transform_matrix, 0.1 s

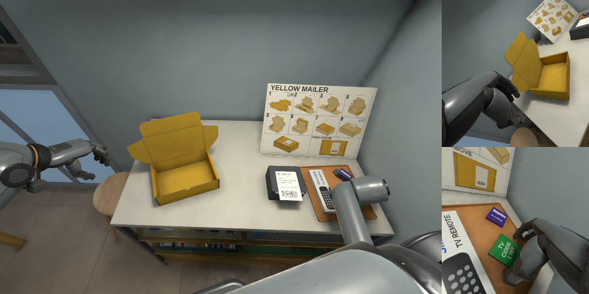R 284 -580 20, 0 1 -100, 22 -98 -1, 45, tips 17 5 121, 27 88 123, 6 44 75, -13 40 67. L 529 230 220, 7 -8 -99, -72 69 -11, 34, tips 17 -22 124, 26 -72 125, 6 -72 125, -15 -72 121. Base. Head -17 50. Camera 124 -22 692, 61 -19 -77, -29 -96 0
right matrix: 0.976 0.219 0.000 0.284 0.219 -0.976 0.006 -0.580 0.002 -0.006 -1.000 0.020; gripper: 0.045; thumb: 0.017 0.005 0.121; index: 0.027 0.088 0.123; middle: 0.006 0.044 0.075; ring: -0.013 0.040 0.067
left matrix: -0.693 -0.718 0.071 0.529 -0.721 0.688 -0.079 0.230 0.008 -0.106 -0.994 0.220; gripper: 0.034; thumb: 0.017 -0.022 0.124; index: 0.026 -0.072 0.125; middle: 0.006 -0.072 0.125; ring: -0.015 -0.072 0.121
base: 0.000 0.000 0.000
head: -0.295 0.874

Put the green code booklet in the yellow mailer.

right matrix: 0.976 0.219 0.001 0.284 0.219 -0.976 0.005 -0.580 0.003 -0.005 -1.000 0.010; gripper: 0.041; thumb: 0.017 0.008 0.116; index: 0.027 0.084 0.117
left thumb: 0.017 -0.021 0.124
head: -0.294 0.873
